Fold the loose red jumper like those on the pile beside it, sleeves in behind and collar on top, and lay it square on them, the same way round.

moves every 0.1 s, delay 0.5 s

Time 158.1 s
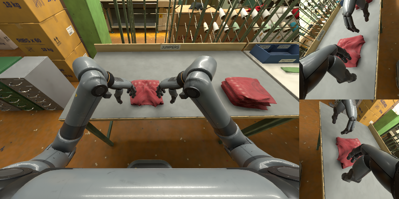C553 R519600328503600498422503562049t517514624i527580625m506580625r484580621e586609268 L469600329497600498423496437048t517485623i527421625m506420625r484420621e408611266 E500553

R499504506503490506500r500499500 L502504506503510494500m500501500r500501500
R498504506503490506500i500499500 L502505505503510494500
R498504505503490506500 L502504505503509494500
R498505505502491506500 L502504505503508494500i500501500
R498506505501492506500 L502505505502508494500t500499500
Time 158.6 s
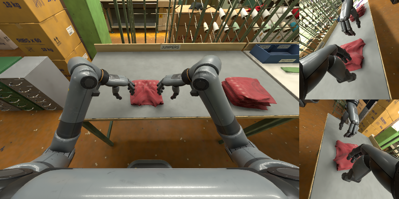C553 R519600333492600504411491546048t517514624i526579625m506579625r485580621e586610266 L468600334508600504412509454047t517485623i526422625m506421624r485421621e409612264 E500553

R498505504501493505500t500501500m500499500 L503505504501507494500
R498504503501494504500 L502503503501506495500
R499503502501496503500 L501502502501504497500
R499502501500498502500 L501502501501503499500
R500501500500499501500 L501501500
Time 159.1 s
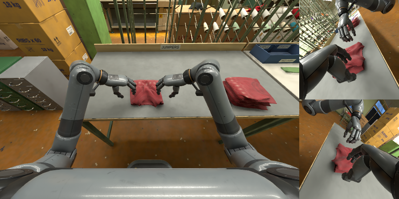C553 R518603336480598507406479528047t517515624i526578625m506579625r485579621e585611264 L470602337520598507407521471047t517485623i526422625m506422624r485422621e411614263 E500553

hold
hold
R500501500r500499500 L501501500
R499502501500499500500t500502500i500498500m500498500r500497500 L502502500
R498503501500498500500t500504500i500497500 L504503500
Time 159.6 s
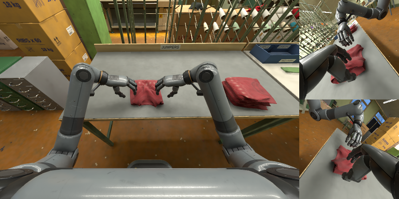C553 R517605337473596506406473520046t517515624i526578625m506578625r485579621e584612264 L471604338527596506406527480046t517484623i526422625m506422624r485422621e412614264 E500553

R498504501500498500500t500502500i500498500m500498500 L505504501
R498505501500498500500t500503500i500498500 L504505501
R499505500t499500500i500499500 L503506500
R499506500 L501506500
R499507500 L500506500
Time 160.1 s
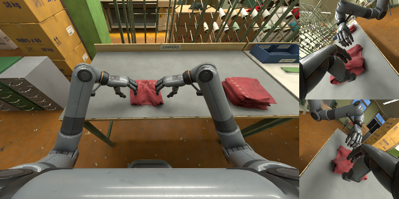C553 R516605337473596506406472518043t517517624i526577625m506577625r485577621e584612265 L472604338527596506406527480046t517484623i526422625m506422624r485422621e412614264 E500553

R500507500 L500507499
R500507500 L500508499
R500508500 L500509500
R500509500 L501509500
R500508500 L501508500
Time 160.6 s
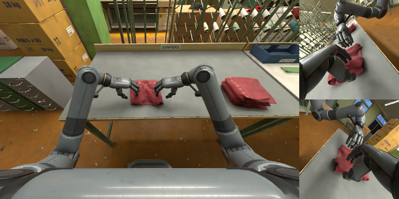C553 R516609337473596505405472516040t516518624i526575625m506576625r485576621e583612264 L473607338527596506406527480046t517484623i526422625m506422624r485422621e412615262 E500553

R499508500 L500508500
R499507500 L500507500
R500506500 L500506500
R501504500 L500504500e504502497
R500503500 L500505500
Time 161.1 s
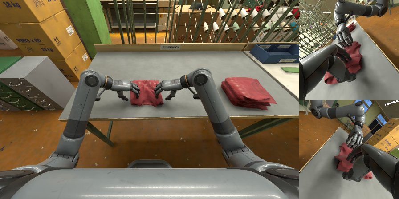C553 R516613338473596505405472516041t516518624i526575625m506576625r485576621e583613262 L474612338527596506406527480046t517484623i526422625m506422624r485422621e413616260 E500553

Lt500501500
Rt501500500
hold
Lt501502501
hold
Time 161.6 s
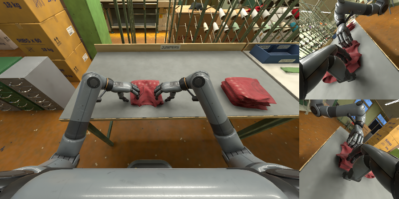C553 R516616338473596505405472516040t516518624i526575625m506576625r485576621e583614261 L473614339527596506406527480045t517483623i526422625m506422624r485422621e413616259 E500553

Lt501503501
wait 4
Lt500503500
Rt501499501 Lt500504500
hold
hold
Rt501499500
hold
Lt501504501
hold
hold
Rt501498500
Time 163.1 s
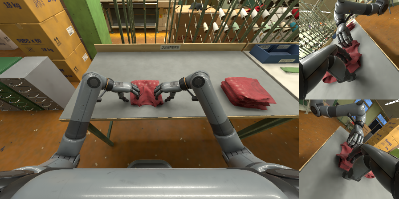C553 R516616338473596505405473516040t517519624i526575625m506576625r485576621e583613261 L473614339526596506406527480046t517484624i526422625m506422624r485422621e413616260 E500553

hold
Rt501500500i500499500m500499500r500498500 L500504500t500499500i500501500r500505500
L501503500t500494500i500504500m500502500r501506500
R499501501t500502500r500495499 Lt501488498i499507499m500504499
Rt501509499i500495499m500497499r501494499 L502503500t502479496i499512498m500506499r500503500
R499501500t501517497i499491498m500495499 Lt500503500i500501500m500502500r500498500
Rt501519496i499489498m500494499r500497500 Lt499509501i500497501m500500501
Rt499495501i500502501m500500501r500503500 Li501493501
Rt499490502i500504501m500500501r500502500 Lt499504501i500498501m500502501r500501500
Lr500501500
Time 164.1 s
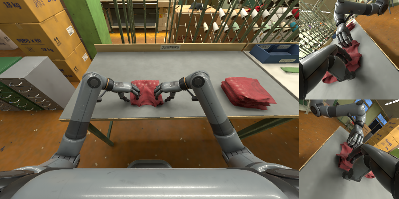C553 R515616338473596505405473516037t517521623i526573625m506574625r485572621e583613261 L474614338527596506406527480030t518473622i526428624m506425624r485427621e414616259 E500553

R499501501t500498501i500500501m500498500r500498500 L501501501t500499501i500502500m500503500r500502500
Rt500504500i500498500m500499500r501494500 Lt500498500i500503499m500502499r501506500
R499500500t500501500i500499500m500498500r500499500 L501502501t500492499i500505499m500503499
R499500500t500504499i500498499r500496500 Lt501487498i499507499m500504499r500505500
Rt501507498i500496499m500497499r500496500 L501501500t502481495i499511498m500506498
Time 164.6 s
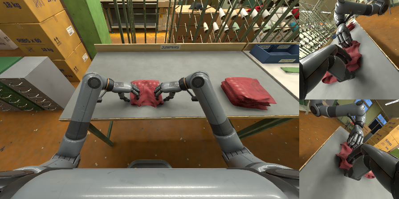C553 R515616338473596505405472516030t517524623i526570624m506571625r485571621e583614261 L474614338527596506406528480036t517478623i526425625m506426625r485426621e414616259 E500553

Rt500501500i500499500m500498500r500499500 Lt502482494i499512497m500507498r500503500
Rt500502500i500499500m500499500r500497500 Lt501488496m500506499r500504500
R499500500t501511498i500494499m500496499 L501500500t500496499i500505499
Rt502523492i499487496m500492497r500497500 Lt500497500i500505499m500503500r500503500
R499501501t503529488i499483494m500490496r500497500 L501501501t500496499i500506499m500503500r500503500
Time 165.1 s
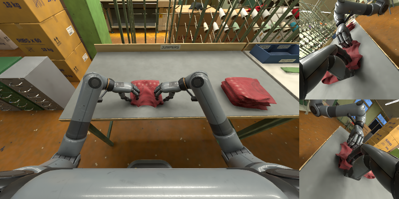C553 R515616338473596505405472516023t517528623i525568624m506569625r486566621e583614261 L474615339527596506406527480018t518466622i525433624m506431624r486433621e414616259 E500553

Rt502521491i499487496m500492498r500497500 Lt501493498i499507498m500504499r500503500
R499500500t502516493r500497500 L501501500i499507498m500504499r500503500
R499500500t503519491i499486495m500492498r500497500 Lt501490496i499509497m500505499r500503500
Ri499485495m500491497r500496500 L501501500t501488495i499511497m500505499
R499501500 Lt502483493i499513496m500506499r500502500
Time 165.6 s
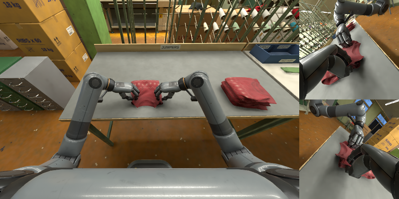C553 R514616338473596505405472516002t518543619i525560622m506562623r486563621e583614261 L475615339527596506406528480004t518458619i525439623m506437623r486437621e414617259 E500553

Rt503520490r500497500 L501501500t503479490i499516494m500507497r500502500
Rt502520491r500497500 L501501500t503480490m500508497r500502500
Rt503522489i499484493m500491497 Lt503479489i499517493m500509497r500503500
R499500500t503523488i499483493m500490497 L501501500t504478489i499518493
Rt503525487i498481492m500489496 L502501500t504476487i498519492m500509496
R499501501t504527486i498480492 Lt504475486i498520492m500510496
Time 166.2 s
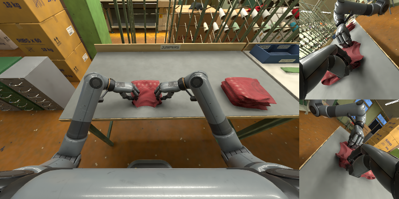C553 R514616338473596505405472516001t518543620i525560624m506560623r486558621e582614261 L475615339527596506406528480000t517456620i525440624m506440623r486441621e414617260 E500553

Rt504527485m500489495r500498500 Lt504474486i498521492r500501500
Rt504528485i498479491m500488495 L501501500
Rr500497500 Li498521491m500511495r500502500
Lt505473485i498522490
Rt504529484i498478491m500488495r500498499 Lm500512495r500502500
hold
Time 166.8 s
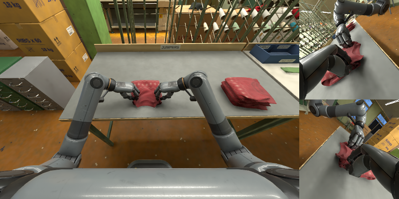C553 R514616338473596505405472516000t518543621i525560624m506560624r487556621e582614262 L476614339527596506406528480000t517455620i525440624m506441624r487444621e414617260 E500553

Rr500498499
Ri498478490m500487495
hold
Rt504530483
Rt504531483i498478490m500487494r500498500
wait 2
Ri498477490
Rr500498499
hold
Ri498477489
Rt504532482
R500499500 L500500501
R499497500 L500498501
R499495501500500499500 L500496501
